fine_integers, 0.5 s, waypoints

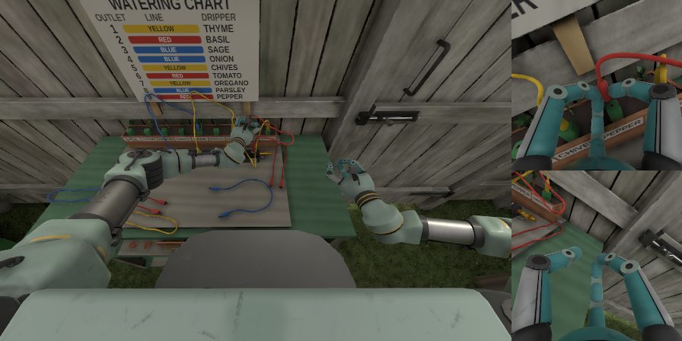R 480 -301 161, 97 10 -22, 10 -100 -1, 17, tips 0 -34 147, 8 4 147, -6 3 146. L 745 36 138, 97 -20 -12, -18 -97 18, 8, tips 0 26 130, 6 3 132, -3 0 132. Base. Head 0 53. Camera 100 -2 633, 60 0 -80, 0 -100 0
47963,-30078,16131,-24017,-1124,-19173,1728,0,-3415,14660,790,398,14711,-619,309,14564,74461,3620,13814,21728,-198,18972,755,0,2555,13029,617,270,13203,-305,-7,13242,0,0,0,-16,9207

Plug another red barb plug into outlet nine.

47969,-30080,16125,-24014,-1122,-19176,1626,0,-3416,14596,672,417,14663,-488,341,14512,74437,3616,13175,21662,-226,19064,1733,0,1709,12606,-1466,882,11488,1421,810,11429,5,-18,-3,-4,9202
